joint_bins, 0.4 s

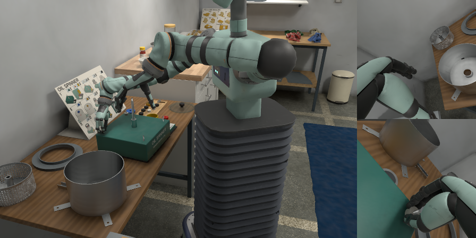R joints 48 32 -32 67 90 -72 -20, 584 -153 855, 3 1 -100, 50 87 2, 10, tips 12 27 104, 20 46 105, 5 53 106. L joints 101 96 -82 123 103 -73 71, 459 291 1145, 0 0 -100, -100 8 0, 81, tips 13 10 103, 18 -89 104, 3 -90 105. Torso joints 286. Base. Camera 521 1124 1501, -20 -88 -43, -97 23 -1

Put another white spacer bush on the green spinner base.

127 127 128 126 127 129 126 0 128 128 128 128 128 128 128 128 128 128 128 128 128 128 128 128 255 128 128 128 128 128 128 128 128 128 128 128 128 128
